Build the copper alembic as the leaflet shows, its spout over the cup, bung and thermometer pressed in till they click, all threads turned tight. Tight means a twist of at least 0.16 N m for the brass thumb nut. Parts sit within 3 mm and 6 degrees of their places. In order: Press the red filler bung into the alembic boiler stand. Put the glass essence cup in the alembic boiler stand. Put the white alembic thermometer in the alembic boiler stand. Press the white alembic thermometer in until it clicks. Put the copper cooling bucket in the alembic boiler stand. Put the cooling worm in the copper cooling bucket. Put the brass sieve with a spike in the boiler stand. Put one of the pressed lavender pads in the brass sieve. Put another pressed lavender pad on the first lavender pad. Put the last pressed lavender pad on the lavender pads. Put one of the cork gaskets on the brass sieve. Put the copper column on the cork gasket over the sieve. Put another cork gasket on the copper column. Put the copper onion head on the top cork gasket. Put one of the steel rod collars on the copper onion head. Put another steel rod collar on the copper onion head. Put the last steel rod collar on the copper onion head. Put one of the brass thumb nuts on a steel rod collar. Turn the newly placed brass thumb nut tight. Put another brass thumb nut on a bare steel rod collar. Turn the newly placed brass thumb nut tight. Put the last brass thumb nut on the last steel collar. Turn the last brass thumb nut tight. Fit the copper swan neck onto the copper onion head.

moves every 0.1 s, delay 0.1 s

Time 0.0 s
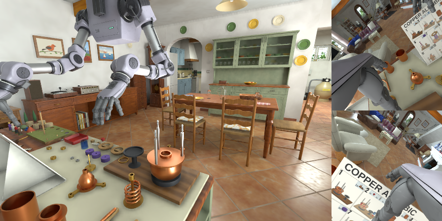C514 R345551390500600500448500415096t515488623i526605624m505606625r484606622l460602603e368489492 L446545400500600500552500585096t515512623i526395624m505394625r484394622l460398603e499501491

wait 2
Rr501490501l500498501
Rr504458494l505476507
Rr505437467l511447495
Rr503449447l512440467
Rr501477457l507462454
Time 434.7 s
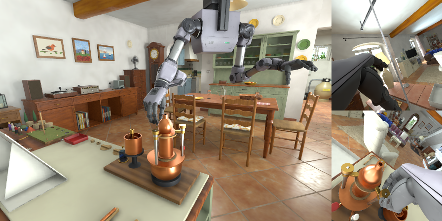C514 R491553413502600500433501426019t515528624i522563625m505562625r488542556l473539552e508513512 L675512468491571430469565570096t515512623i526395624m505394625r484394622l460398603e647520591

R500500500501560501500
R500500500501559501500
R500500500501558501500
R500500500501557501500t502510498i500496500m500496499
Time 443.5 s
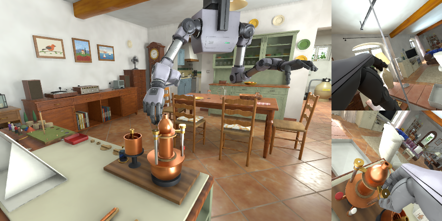C514 R491554413500600500476500403021t515528625i522564626m505564625r489540566l473538559e493509519 L675512468490571430469565570096t515512623i526395624m505394625r484394622l460398603e648520591

Rt501513497i499493498m500494498r500500497l500500497
Rr500500497l500500498
R500499499l500500498
R500499499r500500497l500500498
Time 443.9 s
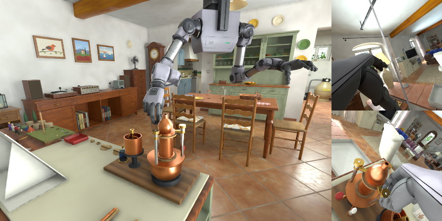C514 R491554413501600500476500403020t515528624i522563625m505563625r489540561l473538556e493508519 L675512468490571430469565570096t515512623i526395624m505394625r484394622l460398603e647520591

hold
Rr500501497l500501498
hold
hold
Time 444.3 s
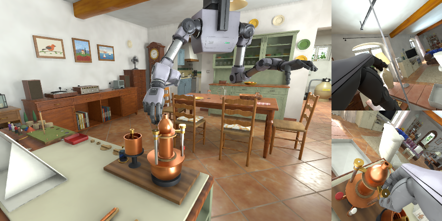C514 R491554413501600500476500403020t515528625i522563625m505563625r488541558l473538553e493508518 L675512468490571430469565570096t515512623i526395624m505394625r484394622l460398603e647520591

R500499499500522500500t501513496r500501499l500501498
R500499499500545500500
R501499499500558501500t501514496r500501499
R500499499500560501500t502516496i499493498m500494498r500501499l500501499
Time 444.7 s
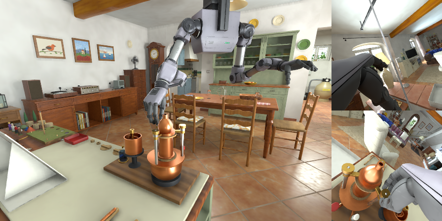C514 R491554413501600500432501426019t514528624i522563625m505563625r488542557l472539551e506513513 L675512468491571430469565570096t515512623i526395624m505394625r484394622l460398603e647520591

R500499499500560501500t503517495i499492498m500493498
R500499499501560501500t503518494i499491497m500492497
R500499499501560501500t503518495
R501499500501559501500t502513497i499493498m500494498
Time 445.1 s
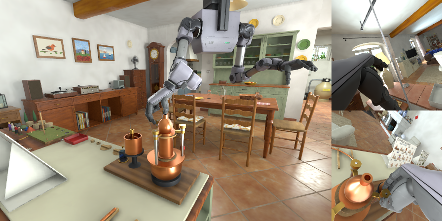C514 R491554413501600499400501503019t514529624i522562625m505563625r488543556l472540551e522508494 L675512468491571430469565570096t515512623i526395624m505394625r484394622l460398603e647520591

R501499500501556501500t501504499i500498499m500498499
R501499500501552500500t500499500i500501500m500501500
R501498500501522500500
R501498500500484500500t501499500i500501500
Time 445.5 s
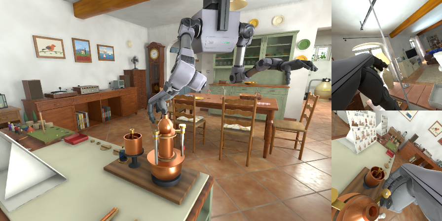C514 R491553412500600500420500561023t513528624i522565626m505567626r488543556l472540551e527494477 L675512468490571430469565569096t515512623i526395624m505394625r484394622l460398603e647520591

R501502502500456500500t500498500m500499499
R501501501500445500500t500496500i500502500m500501499
R500500500500442500500t500496500i500505499m500504499r500499503l500499503
R500500500500441500500t501497500r500498506l501498505
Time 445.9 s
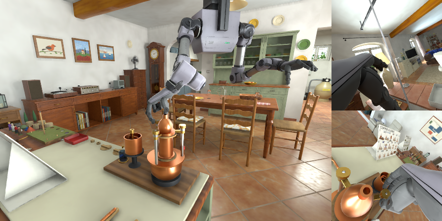C514 R491553412500600500400500494028t514525624i522567625m505568625r488542556l472540551e521509496 L675512468490571430469565570096t515512623i526395624m505394625r484394622l460398603e648520591

R500501501500442500500t501499500i500502500r500497507l501498506
R500500500499440500500r500499506l500499505
R500500501499440500500t501504500i500498500m500497500r500500505l500499504
R500500501499441499500t500505500i500495500m500496500r500500503
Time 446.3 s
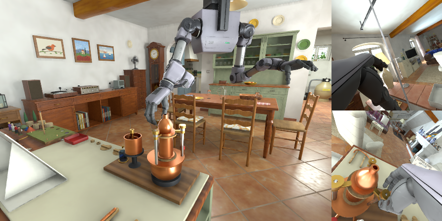C514 R492553413499600500438500422030t515524624i522569625m505569625r489540565l473538558e505513514 L675512468490571430469565570096t515512623i526395624m505394625r484394622l460398603e648520591

R500500500499462499500m500496500
R499500500499506499500t500504500i500496500m500496500
R500501499500543499500t500499500i500495500m500496500
R500501499500558499500i500495500m500496500
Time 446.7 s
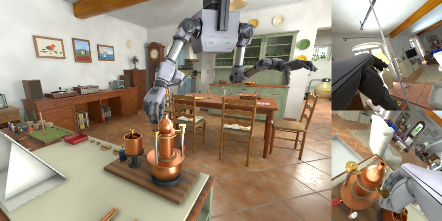C514 R492553413500600500442500419022t515527625i522564625m505565625r489540566l473537559e503512515 L675512468490571430469565570096t515512623i526395624m505394625r484394622l460398603e647520591

R500500499500560500500t501503500i500499500m500499500
R499501501501560501500t501510498i500498499m500497499r500500498l500501499
R500501501501560501500t501517496i500495498m500494497r500500497l500500497
R500501500501559500500t501517495i499491497m500492496r500500497
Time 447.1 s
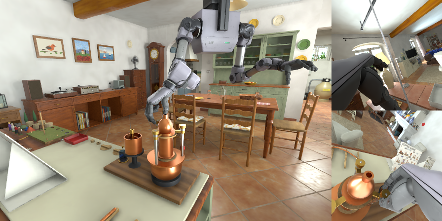C514 R491553412501600499401501489020t515529624i522563625m505565625r489540564l473538558e520510498 L675512468491571430469565570096t515512623i526395624m505394625r484394622l460398603e647520591

R500500501501558500500t501509498i500495499m500495498r500500499l500500499
R500500501501555501500t500499500i500500501m500500501r500500502l500500502
R501500502501544501500t500498500i500501500
R501500501501507500500t500498500i500501500m500501500
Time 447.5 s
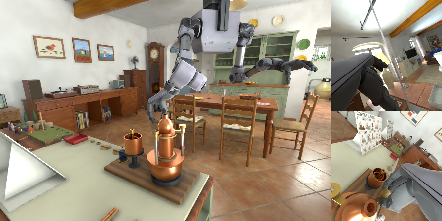C514 R491553412499600499420500560022t515528624i522564626m505566626r489540565l473537558e527494477 L675512468490571430469565570096t515512623i526395624m505394625r484394622l460398603e647520591

R502501501501471499500t500498500i500501499
R502502502500450500500t500498500i500501500m500500499
R501501500500444500500t500496500i500504500m500504500
R500500500500441500500t500497500
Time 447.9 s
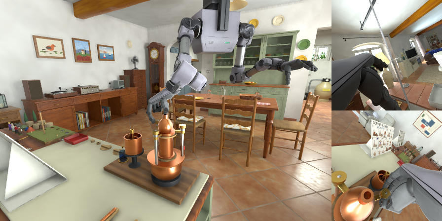C514 R491553413500600500402500518025t515526624i522566626m505567626r489540565l473537559e525504487 L675512468490571430469565570096t515512623i526395624m505394625r484394622l460398603e648520591

R500500500499441500500
R499500501499441500500m500500499
R499500501499440500500t500502500i500498499m500498499r500500501l500500501
R500499500500441499500t500505500i499494500m500494500
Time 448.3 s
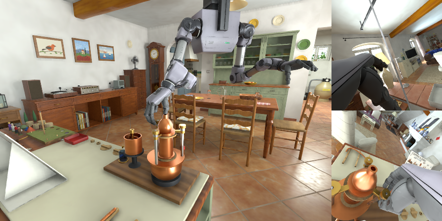C514 R491554413500600500429500430030t515524624i522569625m505570625r489540566l473537559e508513512 L675512468490571430469565570096t515512623i526395624m505394625r484394622l460398603e648520591

R500499500500443499500m500496500
R500498500499460499500t500505500i500495500m500495500
R499499500499482499500t500499500i499494500m500495500
R500500499499496499500i500498500m500495500
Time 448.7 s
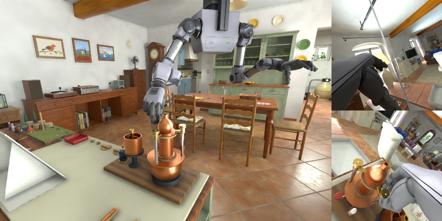C514 R492553413500600500477500403022t515527625i522564626m505564626r489540566l473537560e493509519 L675512468490571430469565570096t515512623i526395624m505394625r484394622l460398603e648520591

Rt500506499i500496499m500499499r500500499
Rt501515497i500495498m500498498r500500497l500500498
Rt501517496i500494498m500497498
Rt501513496r500500497l500500497
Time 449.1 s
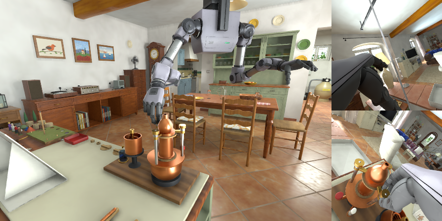C514 R492553413500600500477500403020t515528625i522563626m505564625r489540564l473537558e493508519 L675512468490571430469565570096t515512623i526395624m505394625r484394622l460398603e648520591

R500500500500509500500m500495498r500500497
R500500500500531500500t501513496i499493497r500500497l500500498
R500501500501549500500r500500497l500500498
R500501500501558500500t501514496i499492497r500501497l500500498
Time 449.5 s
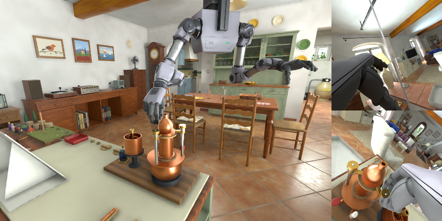C514 R492554413501600500442500419019t514529624i522563625m505564625r489540560l473537555e503512515 L675512468491571430469565570096t515512623i526395624m505394625r484394622l460398603e647520591

R499500500500558501500t502516496i499491498m500493498l500500498
R500500501500559501500t503517495m500493497r500501498l500501498
R500500501501559501500r500501498l500501498
R500501501501558500500i499490497l500501498
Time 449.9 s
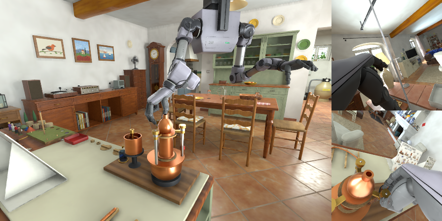C514 R491553413501600499401501489019t514529624i522563626m505564625r488541557l473538553e520510498 L675512468491571430469565570096t515512623i526395624m505394625r484394622l460398603e647520591

R500500501501557500500t502510497i500494498m500495498l500500499
R500500501501555500500t501502500i500499500m500499500r500500501l500500501
R501500502501545500500t502500500i500501500m500500501r500499501
R501500502501511500500t502500500i500501500m500501500
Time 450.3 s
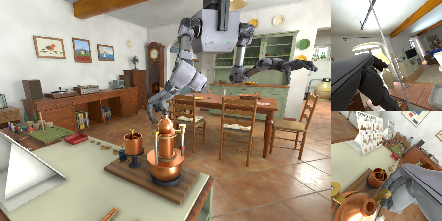C514 R491553413500600499420500560022t513528624i522564626m505565626r488542557l473538553e527495478 L675512468490571430469565570096t515512623i526395624m505394625r484394622l460398603e647520591

R501501501501474500500t501500500i500501500
R501502502500451500500t500499500m500500499
R500501500500444500500t500496500i500504500m500504500
R499500499500441500500i500503499
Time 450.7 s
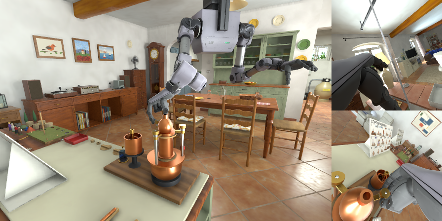C514 R491554413500600500401500510025t514527624i522567626m505567625r488541558l473538553e523507492 L675512468490571430469565570096t515512623i526395624m505394625r484394622l460398603e648520591

R500500500500441500500t500498500m500502500r500500501l500499501
R500500500499440500500t501500500i500502500r500499504l500499503
R500500500499440499500t501501500i500499500r500499508l500499506
R500499500499440499500t501505500i500495500m500496500
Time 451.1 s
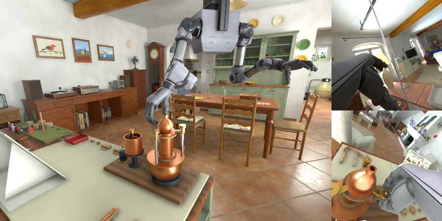C514 R492554413500600501420500441030t514525624i523570626m505569625r489540560l473537555e514513507 L675512468490571430469565570096t515512623i526395624m505394625r484394622l460398603e648520591

R500498500499443499500i499494500m500495500
R500499500499474499500t501504500i499494500m500495500
R500499499499518499500t500499500i500499500m500495500
R502500499499549499500t500505499i500496499m500499499
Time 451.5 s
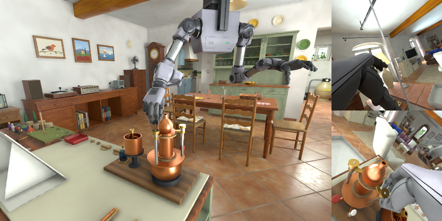C514 R491554413500600500453500412022t515527625i522565626m505564625r489540566l473537559e499511517 L675512468490571430469565570096t515512623i526395624m505394625r484394622l460398603e647520591

R501500499500559500500t501512497i499494498m500497498r500501498l500500498
R500500500500559500500t502518495i499491497m500493496r500500497
R500500500500559501500t503516495i499491497m500492497r500500497l500500497
R499500500501559501500t505516495i499490497m500492497r500500497
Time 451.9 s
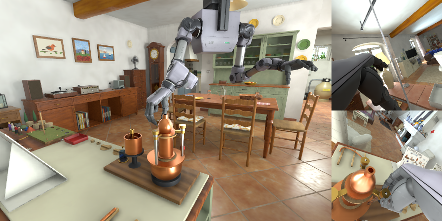C514 R491554413501600499403501476019t512530624i522564625m505564625r489540563l473537557e518512502 L675512468491571430469565570096t515512623i526395624m505394625r484394622l460398603e647520591

R499500500501559501500t505514497i499491498l500500498
R499500501501558500500t503506499i500497499m500496499r500500499l500501500
R500500502501554500500t502501500i500501500m500499500r500500502l500500501
R501500502501534500500t500500499i500502500m500500499
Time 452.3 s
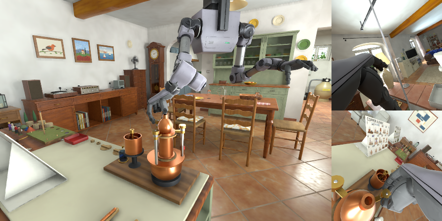C514 R491554413500600499416501554021t511529624i522564625m505565625r489540562l473538556e527497480 L675512468490571430469565570096t515512623i526395624m505394625r484394622l460398603e647520591

R501499501501495500500t501500500i500501500m500501500
R500500501500463500500t501500500i500501500m500501500
R500501501500447500500t501498500i500501500m500502500
R500500500500443500500t500497500i500502500
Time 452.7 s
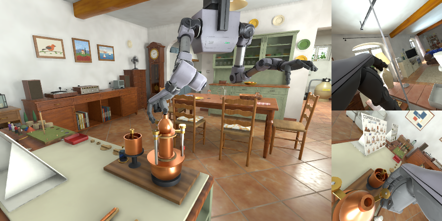C514 R491554413500600500405501532024t512528624i522566626m505566625r489540563l473537557e526501484 L675512468490571430469565570096t515512623i526395624m505394625r484394622l460398603e647520591

R500500500500441500500
R500500500499441500500t501499500i500502500r500500501l500500501
R500500500499441500500t502499500m500501500r500500502l500500502
R500499500499440500500t503502500i500496499m500498500r500500503l500500502
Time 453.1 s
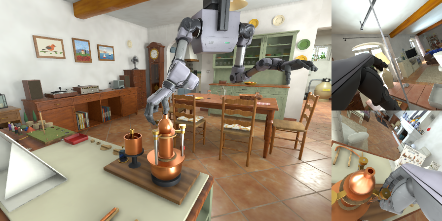C514 R492554413500600501419501442028t513525624i522569626m505568625r489540564l473537558e511513509 L675512468490571430469565570096t515512623i526395624m505394625r484394622l460398603e648520591

R500499500499442500500t502504500i499494499m500496500l500500502
R500499500499447499500
R500499500499466499500t500503500i500501500m500496500
Rt500499500i500501500m500500501
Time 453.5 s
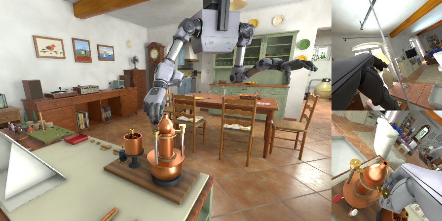C514 R491554413499600500475500403022t515528624i522565625m505565625r489540566l473537560e494509519 L675512468490571430469565570096t515512623i526395624m505394625r484394622l460398603e648520591

Rt500506499i500497499m500498499r500500499l500500499
Rt501511497i499494498m500495497r500500497l500500497
R500500499500505499500t501506498i500496499m500497498
R500500499500525499500t501507498m500496498r500500497l500500497
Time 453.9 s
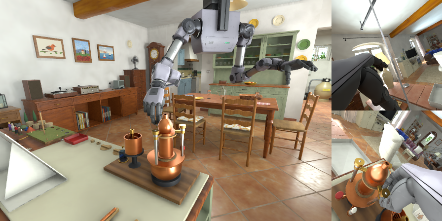C514 R492554413500600500474500403020t515529624i522564625m505564625r489541564l473537557e494509519 L675512468490571430469565570096t515512623i526395624m505394625r484394622l460398603e647520591

R500500498500546500500t501509498i500496500r500500497l500500498
R500500499500557500500t501511497i500495499m500496499l500500498
R500499499500560500500t504513497m500495499r500500497l500500498
R501499499500559501500t505515496i500494498l500501498
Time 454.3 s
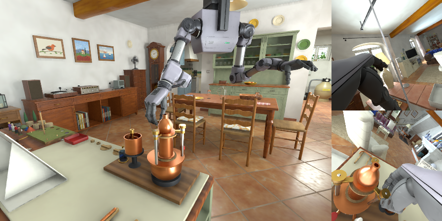C514 R491554413502600499423501437020t512529624i522564625m505564624r489541561l473537555e506513513 L675512468491571430469565570096t515512623i526395624m505394625r484394622l460398603e647520591

R500500499501559501500t506515496m500494498r500501497l500501498
R500500500501559501500m500492497r500501497l500501498
R500500501501558501500t503510498i500496499m500494498r500500499
R500500501501556501500t501503500i500499500m500498500r500499501l500500501
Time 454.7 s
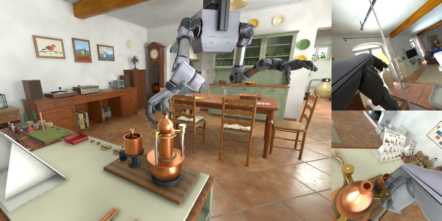C514 R491554412500600498403501525019t514531623i522562624m505566626r488541557l473538552e525505488 L675512468491571430469565570096t515512623i526395624m505394625r484394622l460398603e647520591

R500500503502551500500t499499500i500502500m500499500r500499502
R501500502501519500500t500499500m500500499
R501500501501480500500i500501500m500501500
R501502503500454500500t500499500
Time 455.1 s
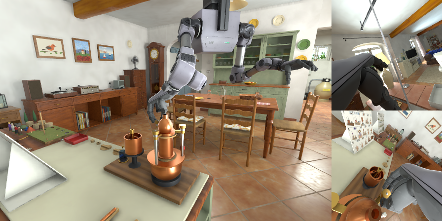C514 R491553412500600499414500551023t513528624i522565625m505567626r489540559l473538554e527498480 L675512468490571430469565570096t515512623i526395624m505394625r484394622l460398603e647520591

R501501502500444500500t500497500i500502500m500502500
R500500500500441500500i500502500
R500500500500440500500
R500499500499440500500m500501500r500500501
